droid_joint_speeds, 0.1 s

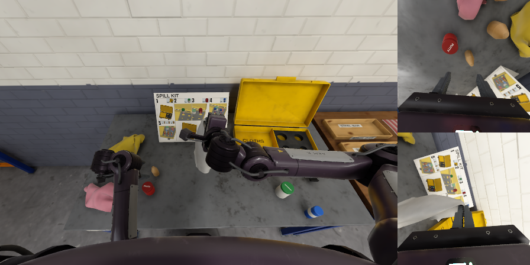R joints 62 42 -89 132 13 -84 -4, 498 -34 395, 89 10 -44, 45 -18 87, 2. L joints -3 -9 7 112 76 -100 -149, 422 240 164, 29 -28 -91, 89 43 15, 60. Torso joints 942. Base. Head 0 52. Camera 131 0 797, 62 0 -78, 0 -100 0

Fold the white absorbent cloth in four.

[0.00, 0.00, 0.00, 0.00, 0.00, 0.00, 0.00, 1.00, 0.00, 0.00, 0.00, 0.00, 0.00, 0.00, 0.00, 0.46, 0.000, 0.000, 0.000, 0.00, 0.00, 0.00]
